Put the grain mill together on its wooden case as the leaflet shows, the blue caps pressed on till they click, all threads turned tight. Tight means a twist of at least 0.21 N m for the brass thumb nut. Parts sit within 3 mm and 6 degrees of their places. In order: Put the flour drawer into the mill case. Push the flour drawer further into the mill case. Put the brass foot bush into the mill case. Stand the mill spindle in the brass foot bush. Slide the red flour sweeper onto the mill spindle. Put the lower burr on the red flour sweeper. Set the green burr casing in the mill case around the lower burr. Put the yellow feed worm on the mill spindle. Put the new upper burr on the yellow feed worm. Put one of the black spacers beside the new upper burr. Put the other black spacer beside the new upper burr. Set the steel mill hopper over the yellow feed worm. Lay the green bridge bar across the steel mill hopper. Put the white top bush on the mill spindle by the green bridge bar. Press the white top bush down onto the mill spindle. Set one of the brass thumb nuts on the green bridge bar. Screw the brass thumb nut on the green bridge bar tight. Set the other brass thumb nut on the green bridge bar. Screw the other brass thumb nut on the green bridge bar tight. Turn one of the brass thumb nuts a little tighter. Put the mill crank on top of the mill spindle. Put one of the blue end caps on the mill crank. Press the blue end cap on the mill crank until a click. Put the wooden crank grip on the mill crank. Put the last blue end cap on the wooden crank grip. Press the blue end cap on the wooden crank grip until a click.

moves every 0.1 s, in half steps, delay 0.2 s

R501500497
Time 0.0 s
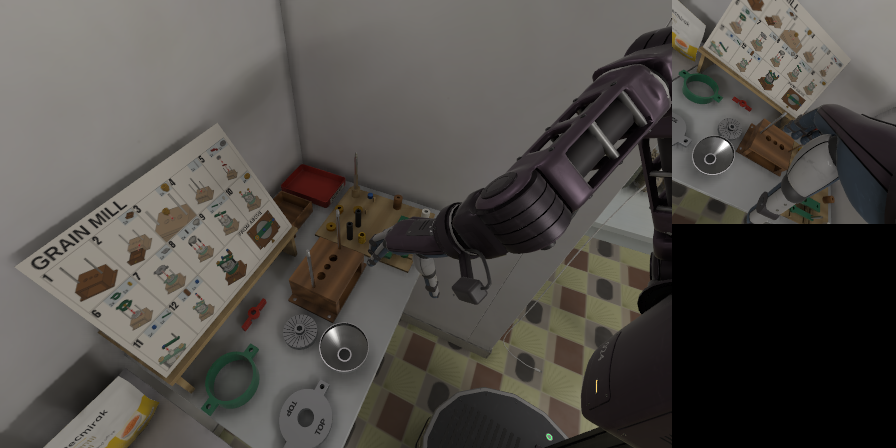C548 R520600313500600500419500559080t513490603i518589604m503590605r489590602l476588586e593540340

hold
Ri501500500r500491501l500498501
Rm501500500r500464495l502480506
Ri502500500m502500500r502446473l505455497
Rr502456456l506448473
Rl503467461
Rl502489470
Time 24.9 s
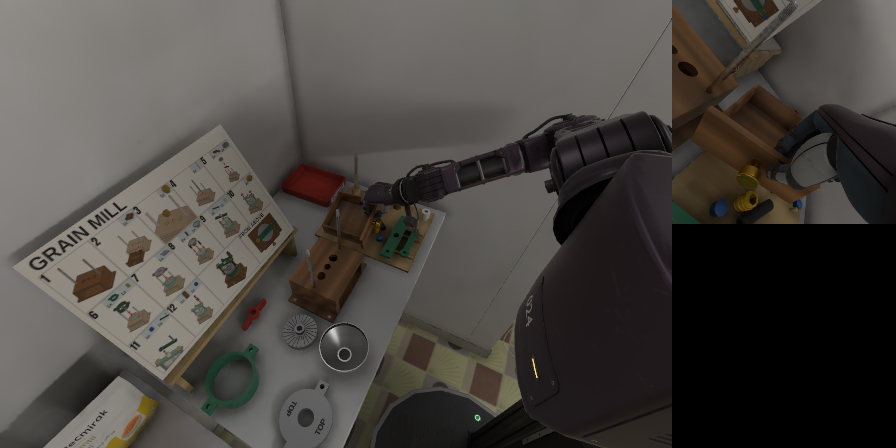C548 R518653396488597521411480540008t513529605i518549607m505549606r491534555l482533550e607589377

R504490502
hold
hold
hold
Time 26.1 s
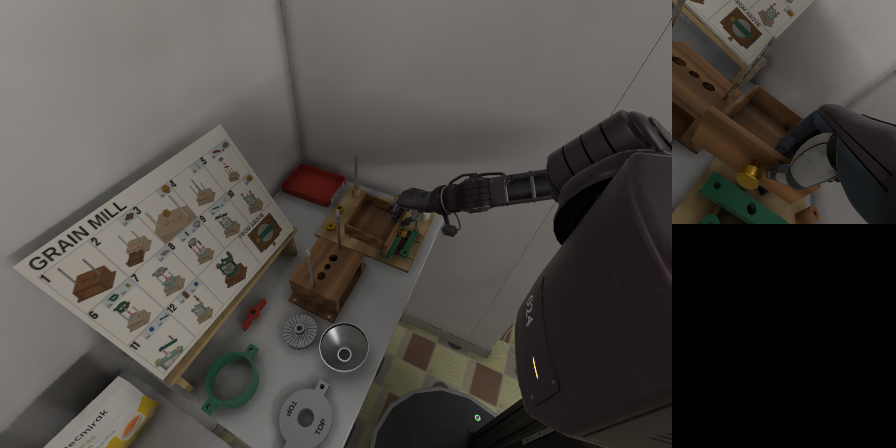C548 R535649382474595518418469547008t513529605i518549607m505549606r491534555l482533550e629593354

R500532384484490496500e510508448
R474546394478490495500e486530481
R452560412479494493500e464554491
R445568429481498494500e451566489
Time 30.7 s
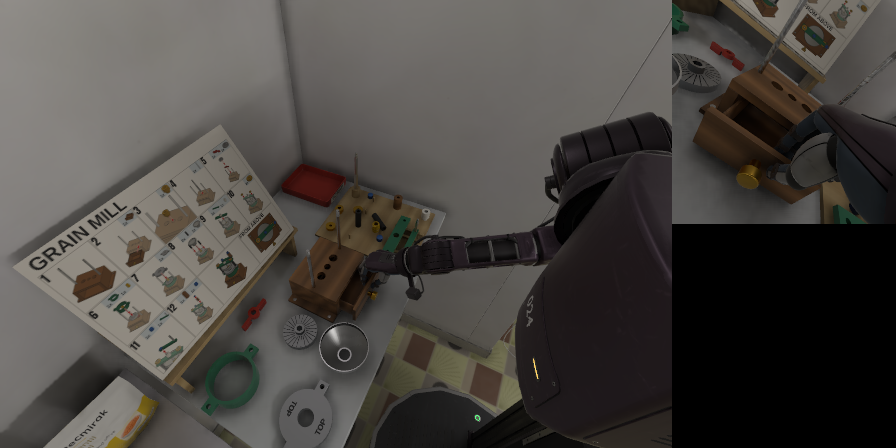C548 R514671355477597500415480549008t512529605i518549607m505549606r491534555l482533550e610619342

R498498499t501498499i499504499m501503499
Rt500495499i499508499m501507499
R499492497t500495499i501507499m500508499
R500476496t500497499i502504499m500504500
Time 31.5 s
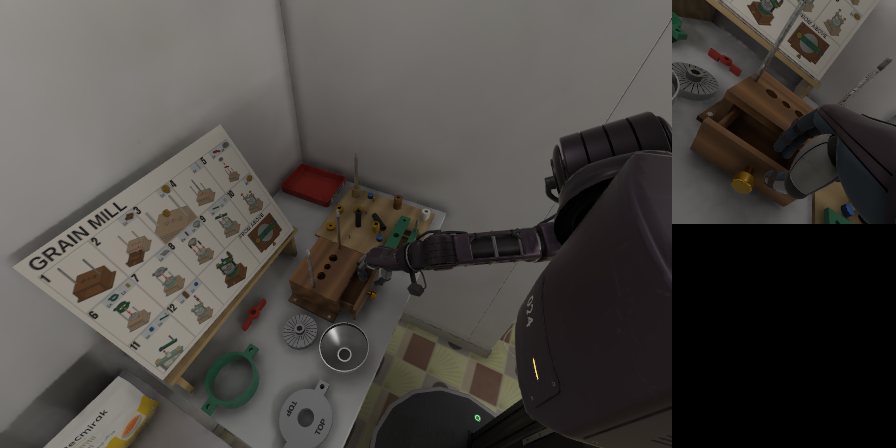C548 R514667354477597500415479549022t512522604i519557605m505557605r491534555l482533550e611617343

R537510475520492504500
R522522485512496502500
R503530495e500506484
R481524510e481514510
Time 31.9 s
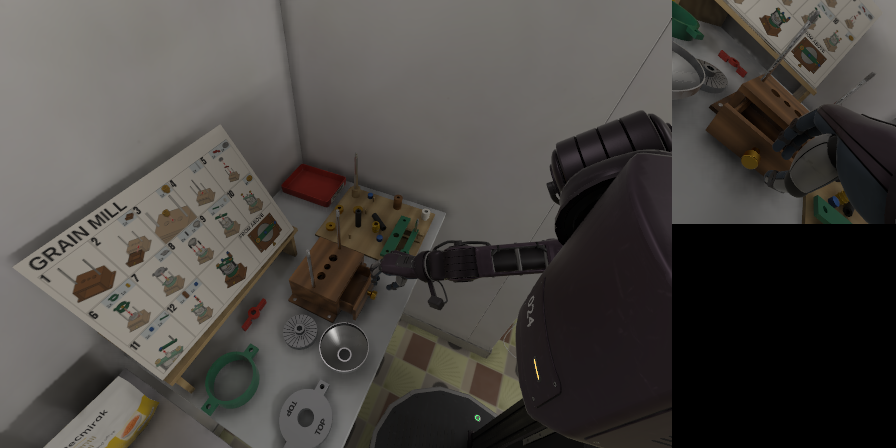C548 R522666350474596511414472541020t512523605i520556605m505555605r491534555l482533550e618615335

R463512518e469516524
R455504523e463518530
R456502522e463516530
R466502516m500502501e470512525
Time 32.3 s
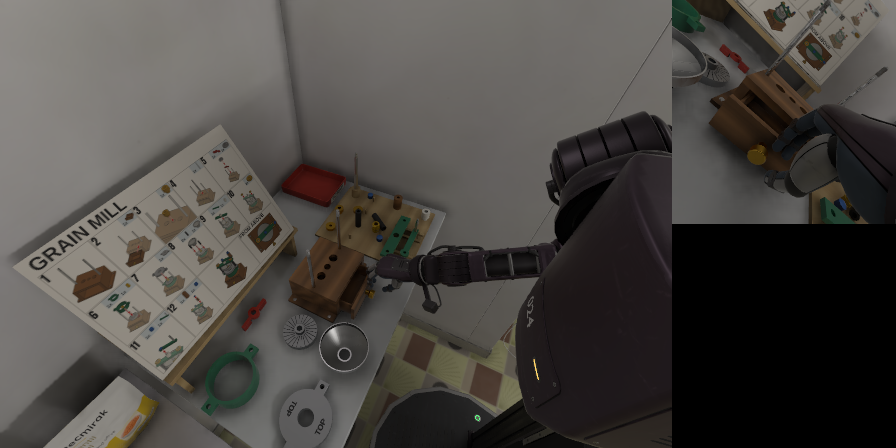C548 R518670352474596512414471541020t512523605i520556605m505555605r491534555l482533550e616617335

R476502510
R483502506
R488502505m500502501
R491502504
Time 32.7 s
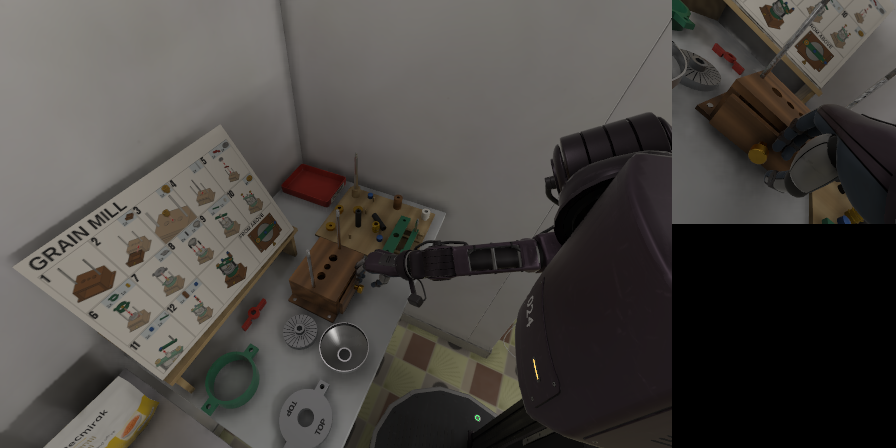C548 R513670355474596512414471541019t512523605i520556605m505554605r491534555l482533550e610620339

Rm500505502
R495502502m500507502
hold
Rm500509503
R502494501t500491500i500509500m500520502
R512478500m500522502
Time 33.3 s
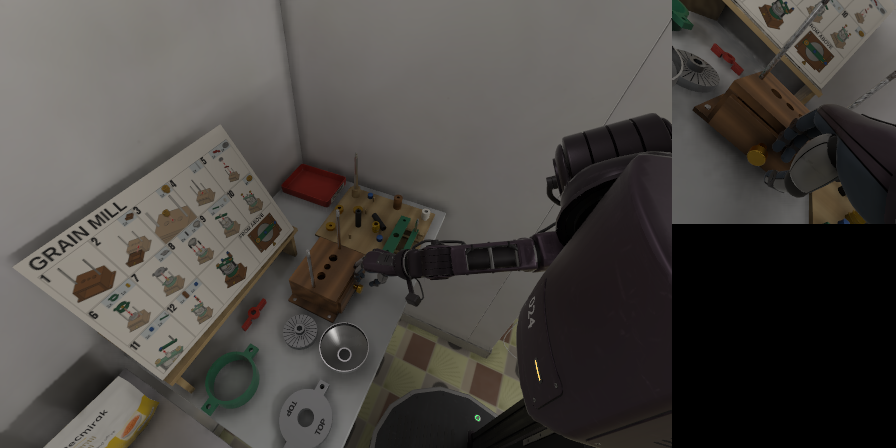C548 R512670356474596512414471541018t512523605i520556605m505551604r491534555l482533550e609620340

R518460512m500522501
R520442534498500499500m500517500
R513436564495498497500m500499500
R501436598492496493500m500491500
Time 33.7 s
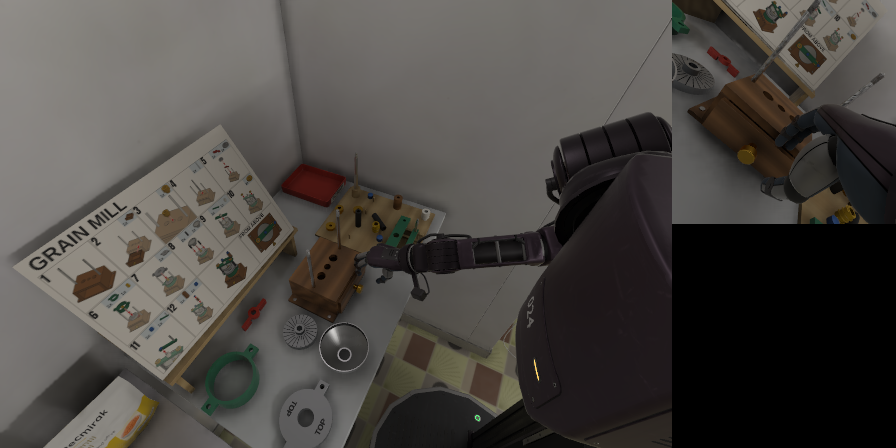C548 R514665357474596512414471541041t512515605i520564606m505573606r491534555l482533550e612618342

R482448625491494491500m500490500
R464466636492494486500
R449484634491492484500e415394634
R443498629491492484500
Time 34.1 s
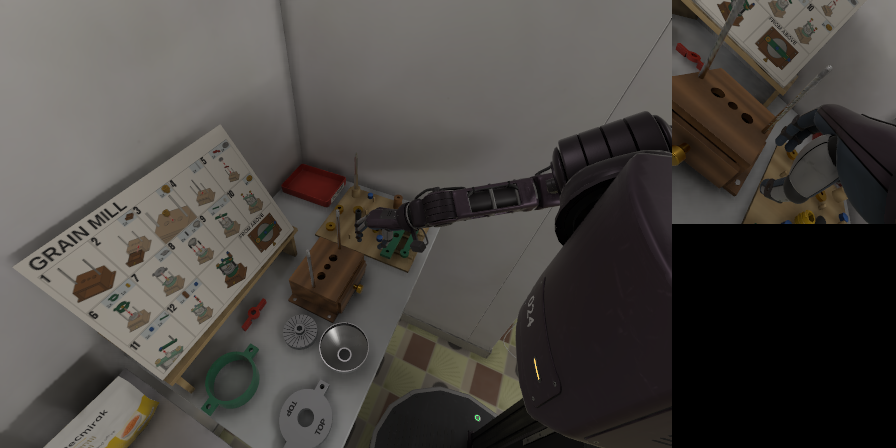C548 R515655374477597507412476540039t512514605i520565605m505567606r491534555l482533550e611604363

R446512632494496483500e398436574
R448526636496498482500e399494534
R449544625498498483500e396544502
R451564606499496486500e384568482
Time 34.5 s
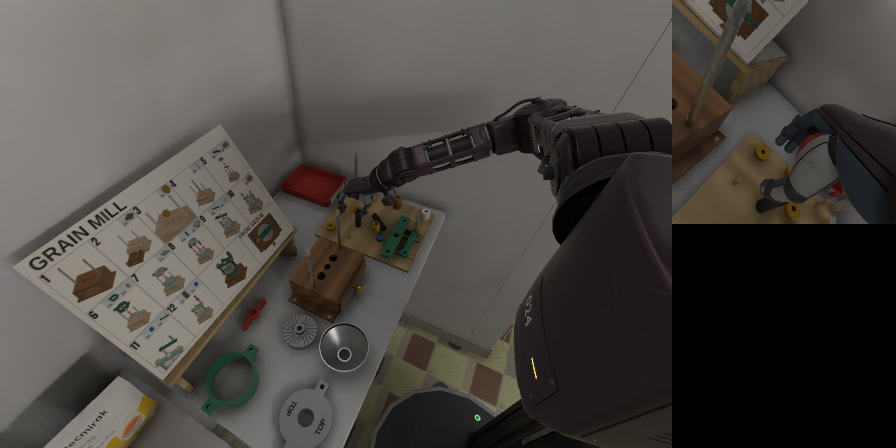C548 R504655403490599500408490537038t512514605i520565605m505565606r491534555l482533550e593586385

R460574576500496488500
R474574543502498492500
R487560516
R496534500
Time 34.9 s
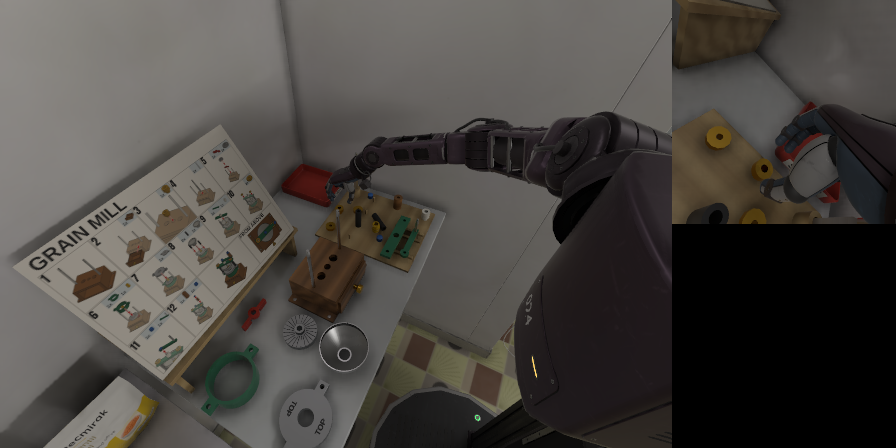C548 R496667424499600499406499535038t512514605i520565605m505565606r491534555l482533550e572596383

hold
R498500495500500500500
R500500496
R500500496
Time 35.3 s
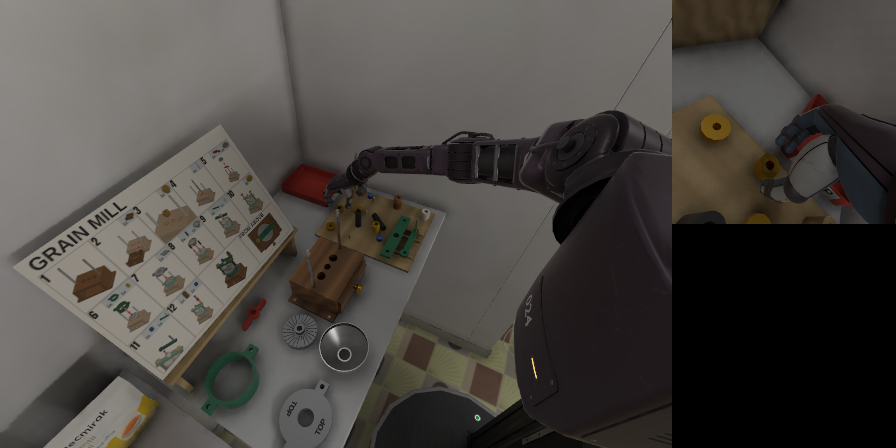C548 R495673425500600500406500535038t512514605i520565605m505565606r491534555l482533550e563601380

hold
R500498496
R500500496
R501508494
R502514492
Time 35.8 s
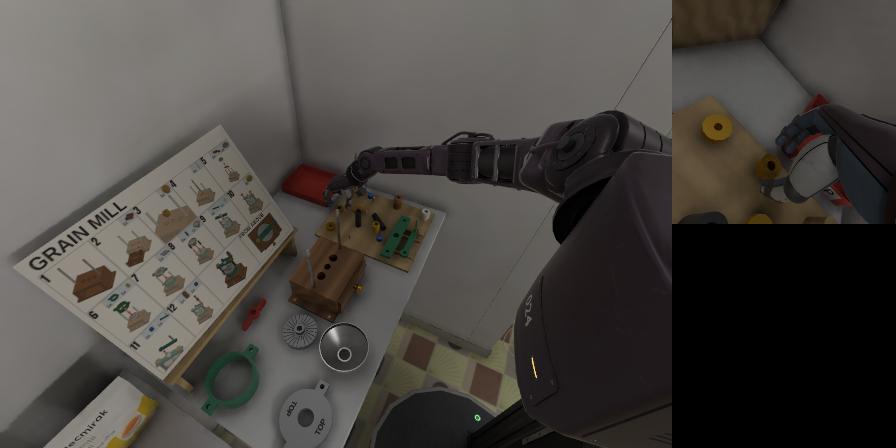C548 R495673425500600499406500535038t512514605i520565605m505565606r491534555l482533550e563601380

R501514494
R500510496
hold
hold
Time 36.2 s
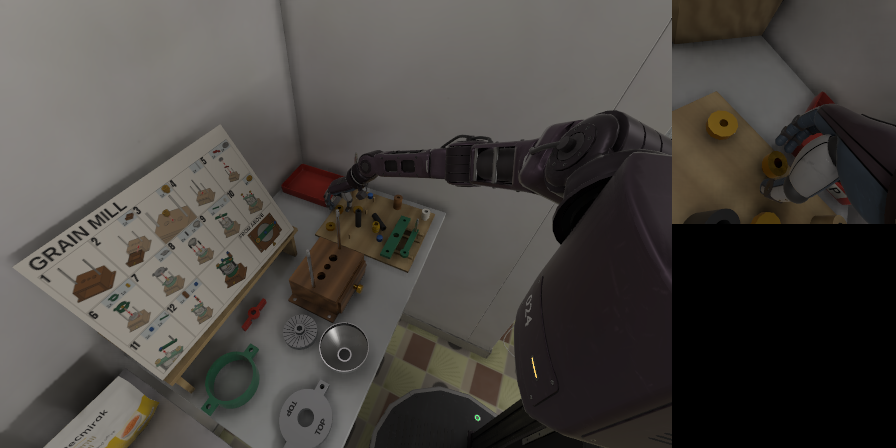C548 R495676424500600499406500535038t512514605i520565605m505565606r491534555l482533550e562602379

hold
hold
hold
R504498497
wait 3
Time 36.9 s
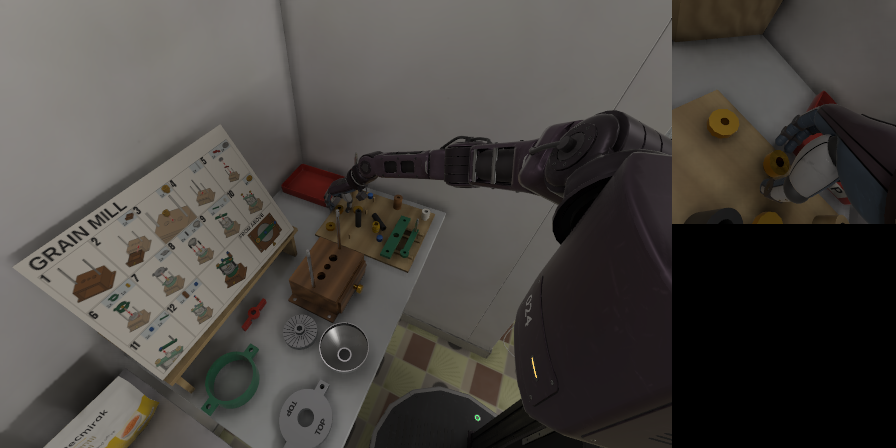C548 R495676424500600499406500535038t512514605i520565605m505565606r491534555l482533550e562602378

Rt500505500i500495500m500494500
hold
Ri500494500m500494500
Rt500505500i500494500m500494500
Rt500505500i500494500m500494500
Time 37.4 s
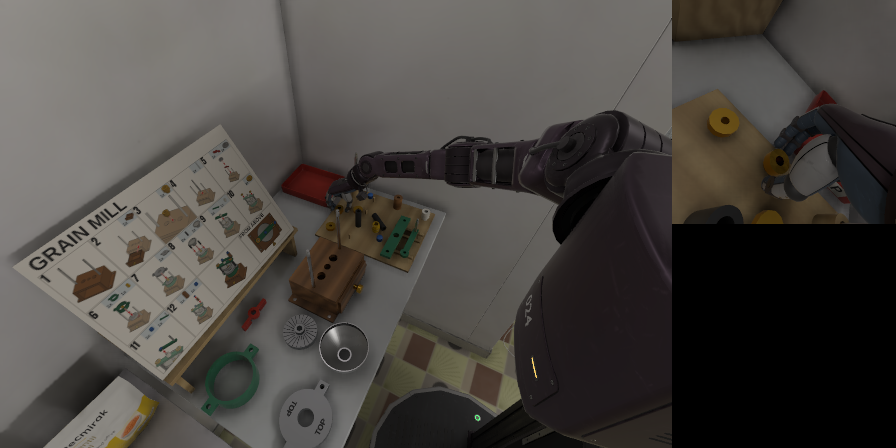C548 R496676424500600499406500535031t512517605i520561606m505561606r491534555l482533550e562602378

Rt500505500i500494500m500494500
Rt500505500i500494500m500494500
Rt500503499i500498499m500498499
Rt501512497i499495498m500495497r500500499l500500499
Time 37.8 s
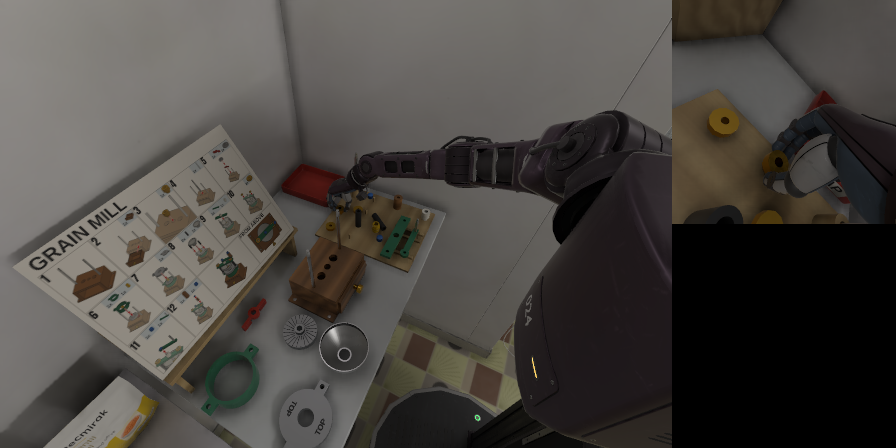C548 R496676424500600499406500535021t512521605i520554606m505554606r491534555l482533550e562602378

Rt502520494i498492497m500492496r500500497l501500498
R500492496t502522493i498490497m500491496
R498474492t502522493i498489497m499490496l501500498
R494450483497500496500r500500498l501500498
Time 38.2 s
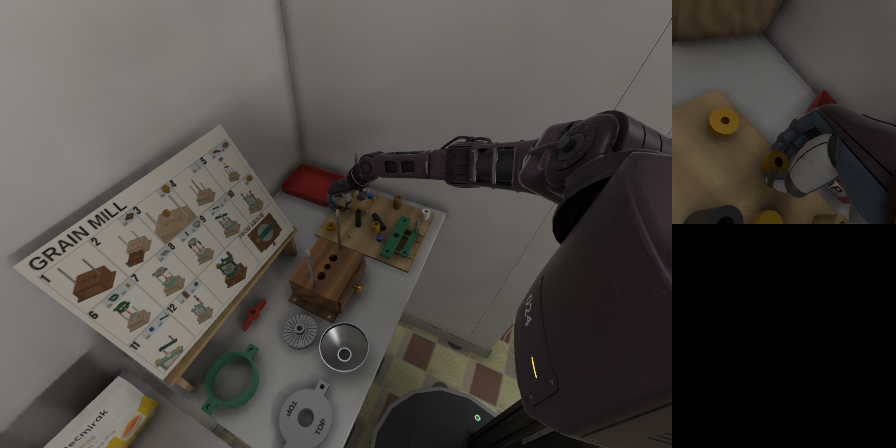C548 R496676424500600499406500535018t513523605i520554605m505553605r491534554l482533549e562602378

R486426463490502492500i498488496r500500498
R477412442485506490500m500490496r500500498l500500498
R467404423485506490500
R460406407488504489500r500500498l500500498
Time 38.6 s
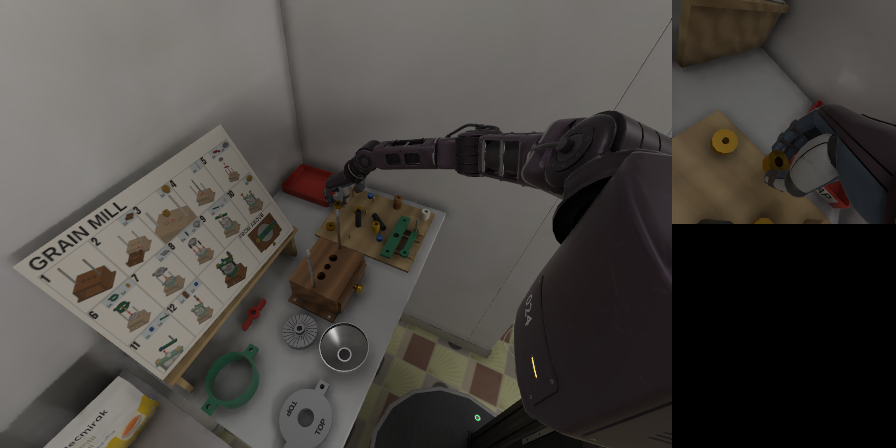C548 R494668421502600497407503536017t513523605i520554606m504553605r492534552l483533547e567598382

R456416394496500491500
R455430382503498495500
R458446372510494499500r500501498l500501499
R471464366514492503500
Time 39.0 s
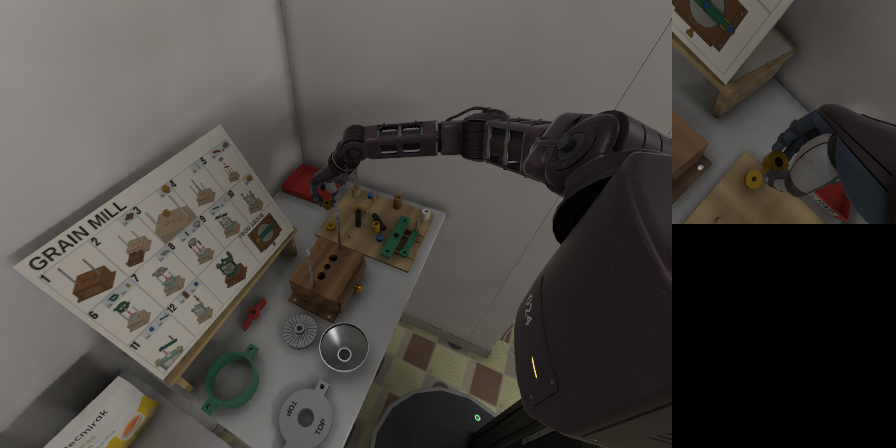C548 R486649402510599491408513538017t513523605i520553605m505553605r492533550l482533545e569591386

R492484361514494508500
R517508370509496512500
R537540390502498513500
R543564421499500511500
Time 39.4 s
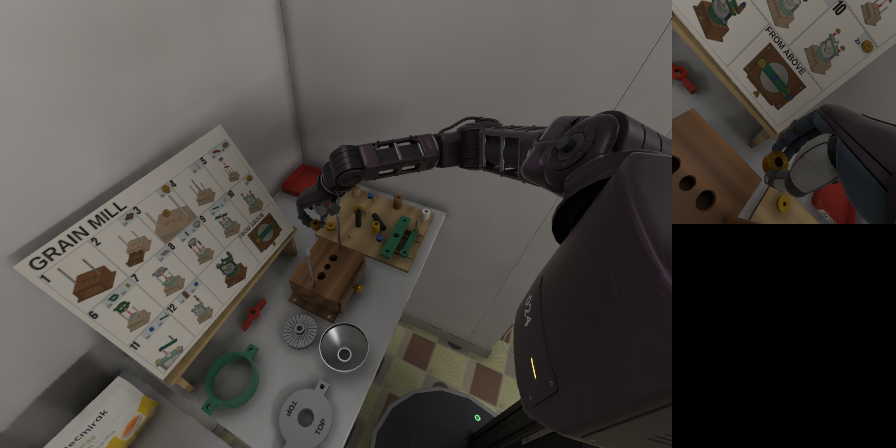C548 R482643376507600500407506535017t513523605i520553605m505553605r492534548l482534544e567595384

R530570457
R512556482498500504500
R503532495r500501499l500501499
hold
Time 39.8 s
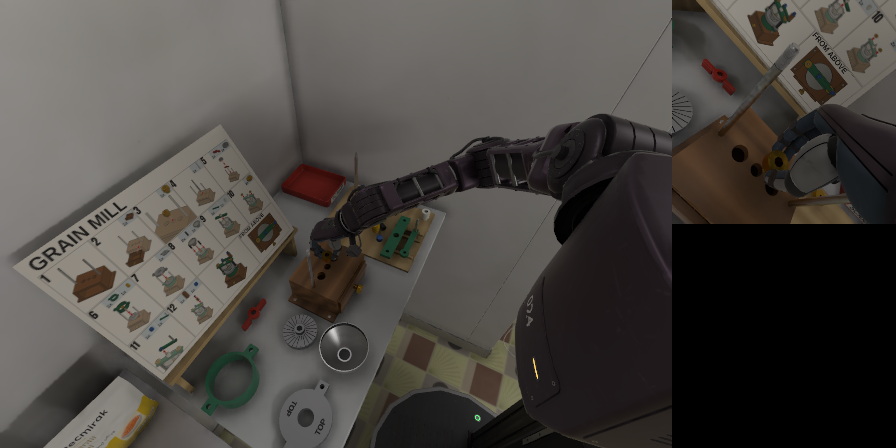C548 R489654363501600500406501535017t513523605i520553605m505553605r492534548l482534544e573602379

hold
hold
R498498499
hold
R497502501
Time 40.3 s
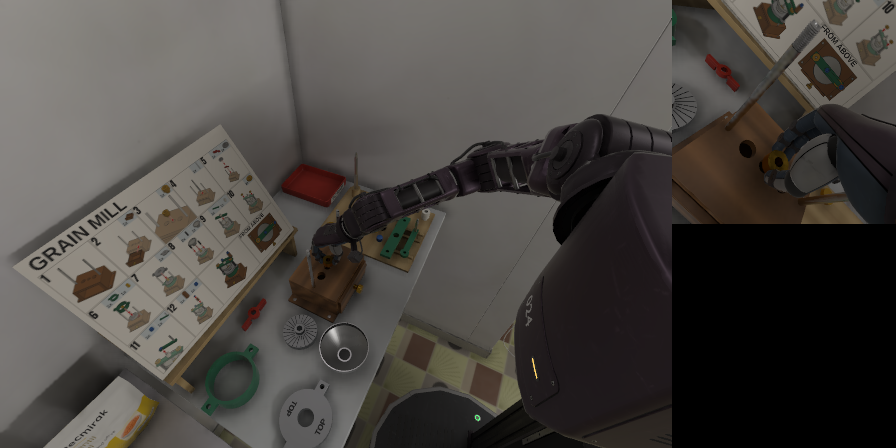C548 R489657362500600500406500535017t513523605i520553605m505553605r492535547l482535543e574604378

R495506502497500501500
R494508503496500503500
R496508503
R498510499
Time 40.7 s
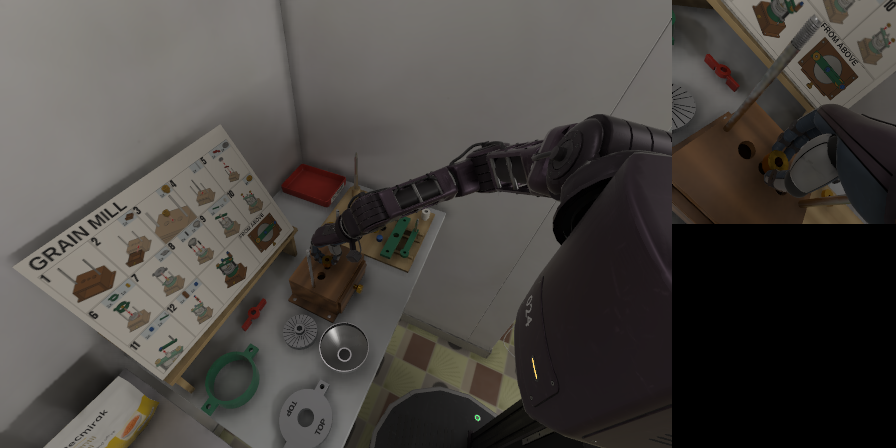C548 R488658363500600499406500535017t513523605i520553605m505553605r492535547l482535543e574604377

R499512497
R499512497t501521492m500491496r499501500
R501512498
R501514498
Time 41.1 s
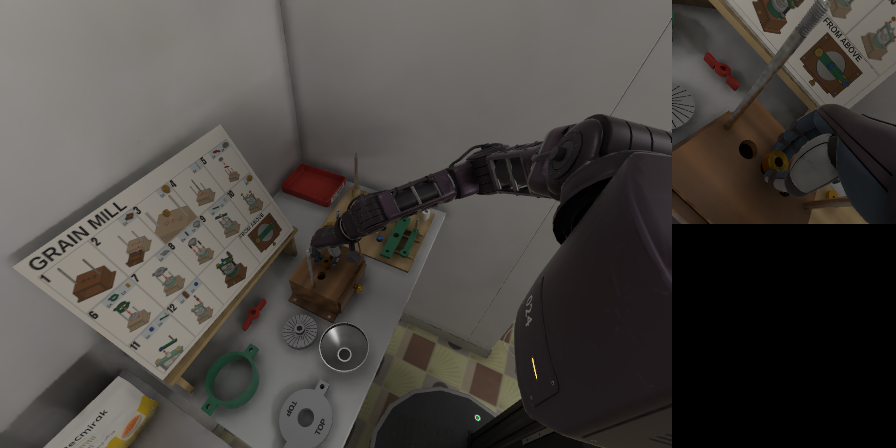C548 R488660363499600498406500535017t513523605i520553605m505553605r492535547l482535543e574605377

R498516499
R498514499
R500512500
R501516498
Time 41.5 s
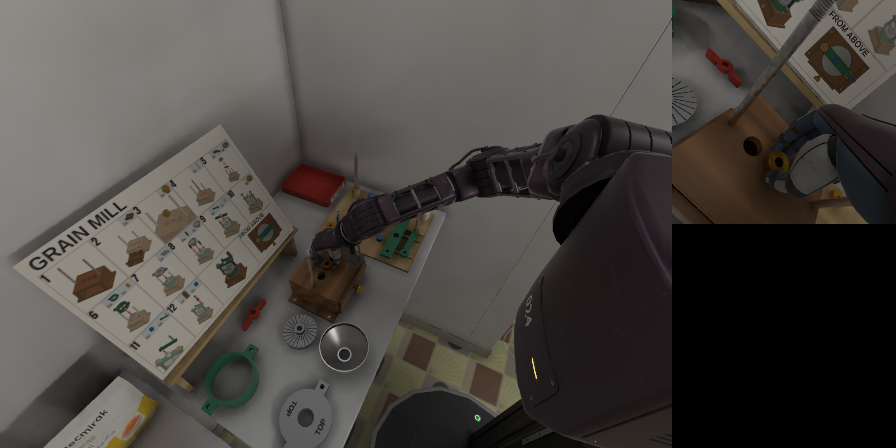C548 R488663363499600498406500535017t512523604i520553605m505552605r491536547l482535543e574606376

hold
R497502501500500500500
R498502499
R498502499
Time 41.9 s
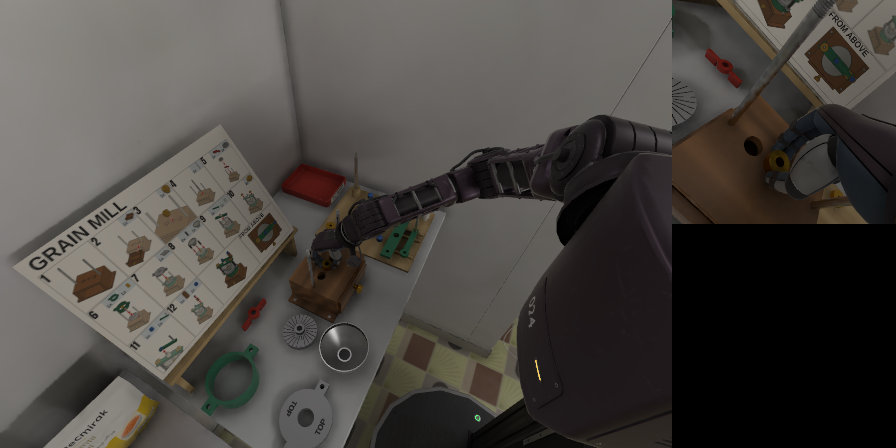C548 R488663363498600498406499535017t511523604i520553605m505553605r491536547l482535543e574606376

R498502499501500498500
hold
hold
R500502500t503521494i499491497m500493498
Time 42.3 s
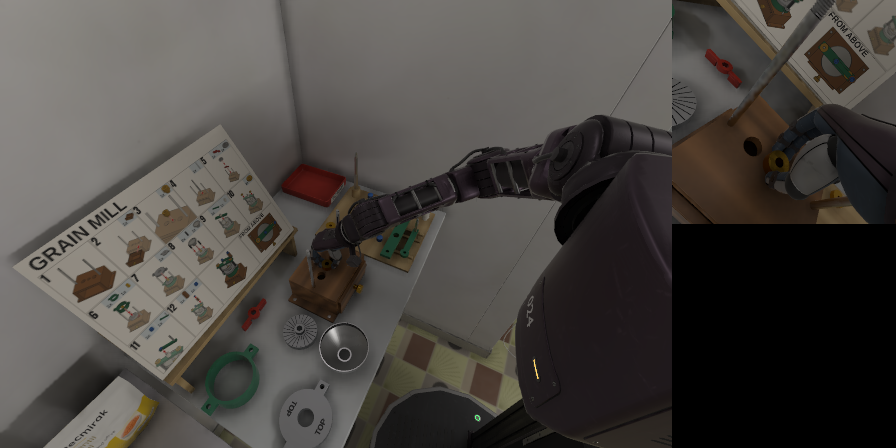C548 R488663363498600498406499535017t511522604i519552605m505552605r491536547l482535543e574606376

R500504500t501510498i500495499m500496499
Rt500499500i499500500m500500499
Rt500498500i499502500m500502500
R501502498t500496500i499504500m500505500
Rt500495500i500507500m500507501r500500501l500500501
R499500497499500497500t501495500m500506500r501497503l500499503
R499496497498500492500i501504500m500504500r500498505l501498504
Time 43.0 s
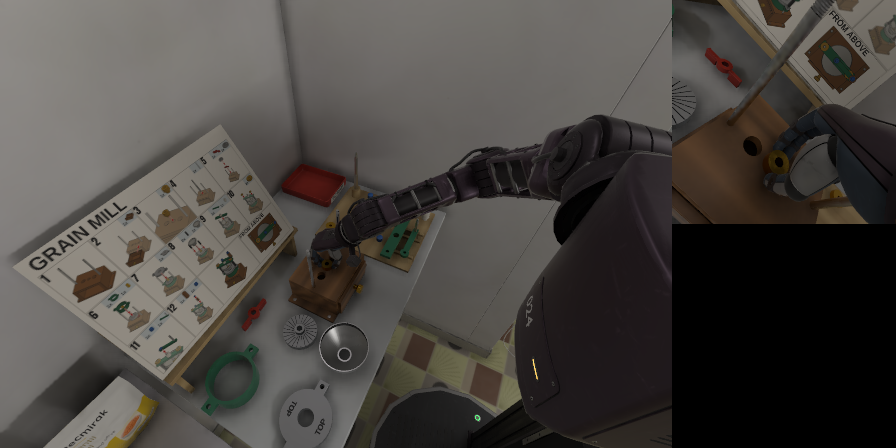C548 R488663363499600498406500535023t512520604i519556605m505556605r491536547l482535543e574606376

R498492499496500486500t501499500m500503500r500499503l501499504
R497486501494500481500t500502500r500500502l500500503
R497484501495500477500r500500502l500500502
R498484499495500479500
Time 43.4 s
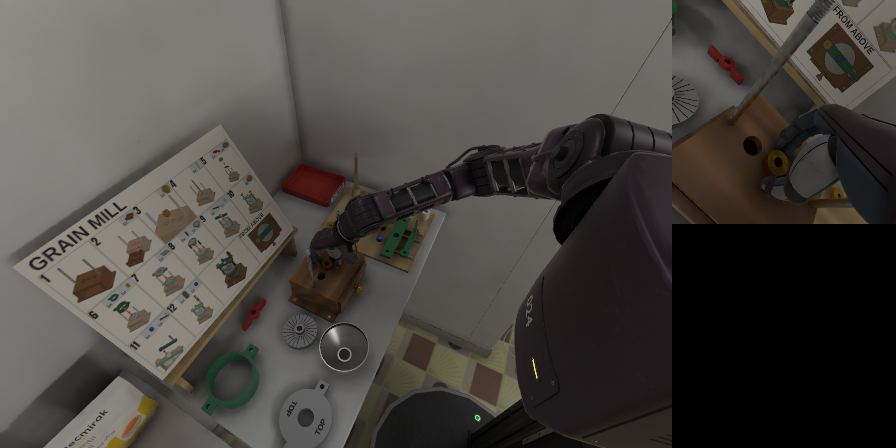C548 R488662363505600496406506535032t513516604i520561605m505561605r491534552l482533547e572606376

R497488496497500485500m500499500r500500502l500500501
R499492497498500492500r500500502l500500501
hold
hold
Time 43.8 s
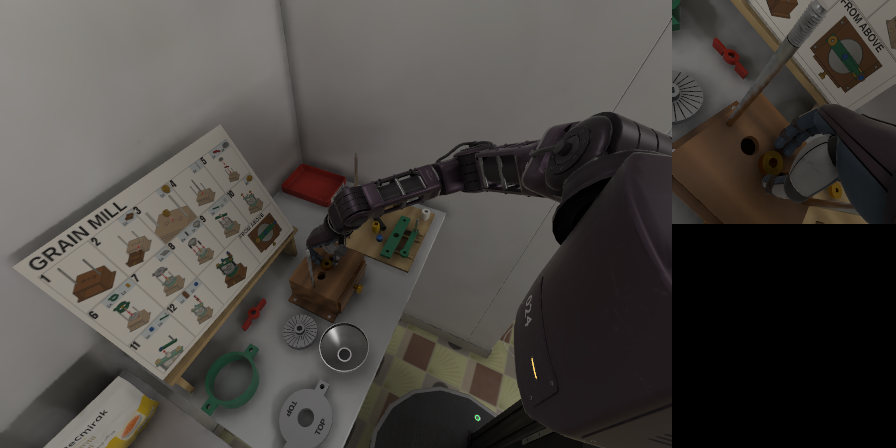C548 R488659363517598493408519534030t512518604i520561605m505561605r492534554l482533549e567604377

Rr500500501l501500501
hold
hold
hold
R499500497
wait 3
Rt500511500i500488500m500489500
hold
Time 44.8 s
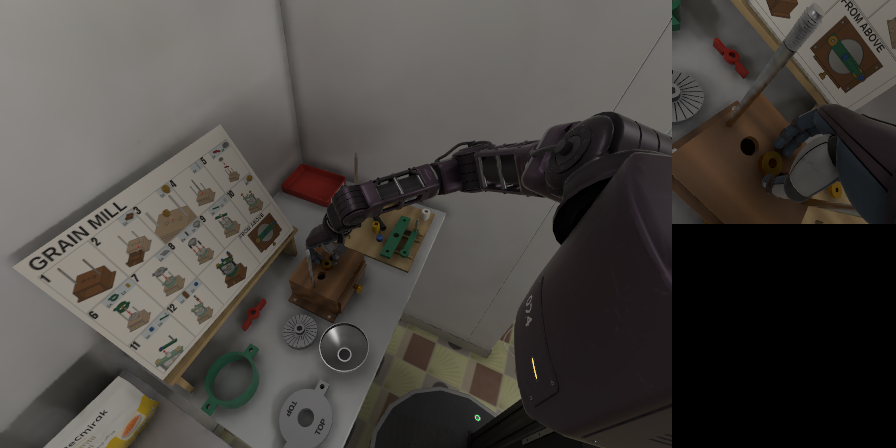C548 R488659363518598493408519534030t512518604i520561605m505560605r492534556l482533550e566604377

Rt500511500i500491500m500490500
Rt501511497i499494498m500495498r500500499l500500499
Rt503525489i497487494m499488494r500500498l500500498
Rt506535478i496480490m499482489r500500497
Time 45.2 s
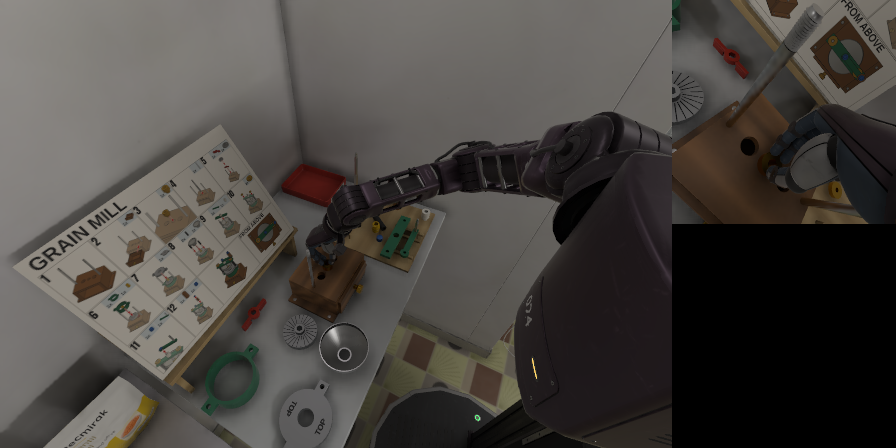C548 R488659363518598493408519534008t512529604i520550606m505549605r492534556l482533550e566604377

Rt504527482i497484492m499486492l501500498
Rt500488505i501504502m501506504r500500502l500500501
Rt499488505i500503502m501509506r500500501l500500501
Rt498486505i500503502m501512507r500500502
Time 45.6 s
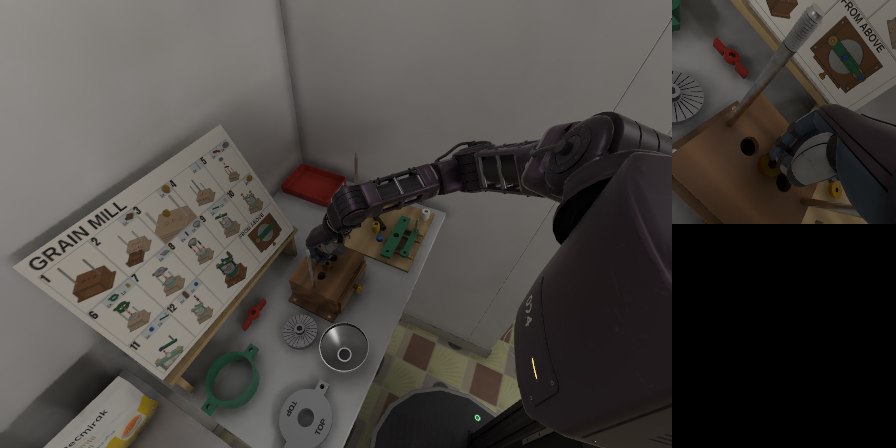C548 R488659363518598493408519534000t514544598i520545603m504537598r492534553l482533548e566604377

R501504498l500500501
R501512498
R501520498t500499501
R504526497i500501500
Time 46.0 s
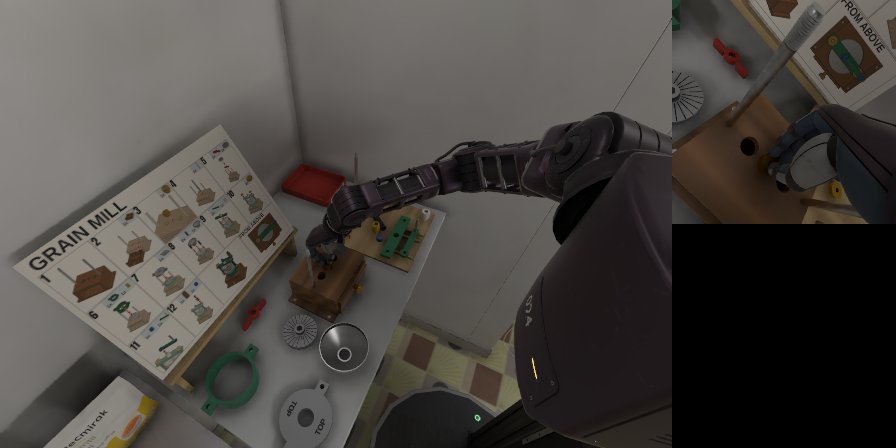C548 R488659363518598493408519534004t512531604i520548606m505548605r492534555l482533550e566604377

R506532497
R506540497i501505501
R509540496i502508503
Ri502510503m500504503
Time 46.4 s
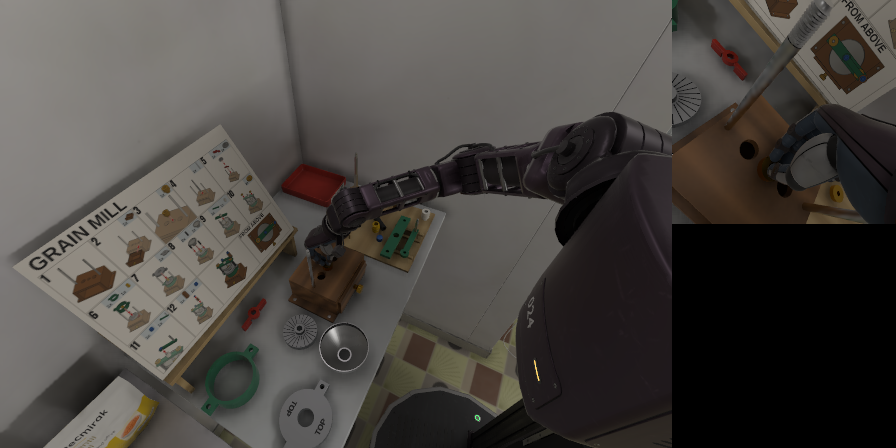C548 R487660363516598493408517534001t512530604i519542603m505545603r492534555l482533550e566605377

Rt501504499i501506503m500503502
Rt501511496i500502501m500499500r500500498l500500498
Rt502517494i500499500m500497499
R511536497t503519493i500498500m500496499r500500497l501500498
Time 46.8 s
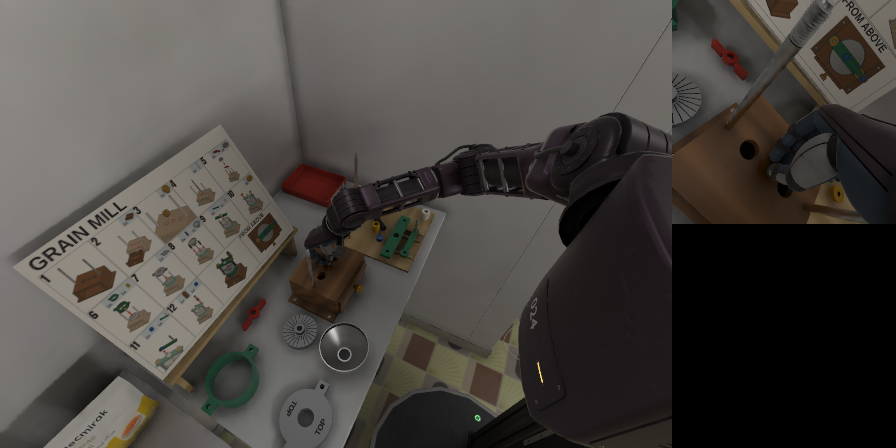C548 R487660363516598493408517534001t512530604i519542602m505545603r492534555l482533550e566605377

R509520496t503521491i500498499m500494498l501501498
R508502498500500496500r500500498
R507488499t501494502i501508503m500503503r500501503l500499502
R504478500t501493503m500504504r500501503
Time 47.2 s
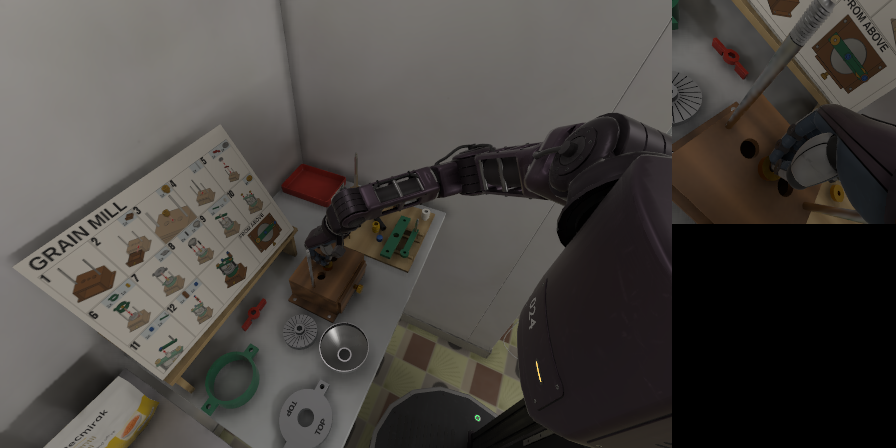C548 R487661363517598493408518534000t511537602i519541602m505545602r492534552l482534547e566605377

R500480500m500504502
Rr500500501l500500501
hold
hold
